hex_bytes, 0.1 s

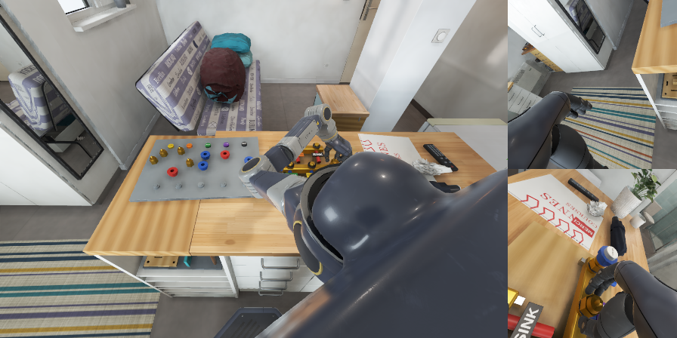R 328 563 556, 1 100 0, 99 -1 -17, 35, tips 15 23 124, 24 70 125, 5 77 126, -10 42 58, -21 41 52. L -508 485 -36, 0 100 0, 71 0 -71, 96, tips 15 12 123, 21 -106 124, 4 -106 125, -13 -107 122, -28 -104 102. Base. Head -45 48. Camera 1550, 0 74 67, 100 0 0

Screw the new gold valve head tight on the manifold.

8008008008008008009458008008008008008008057DF7FA8007F68178027FD817800800800800800800000800800800800800800800800800800800800800800800800800800800800
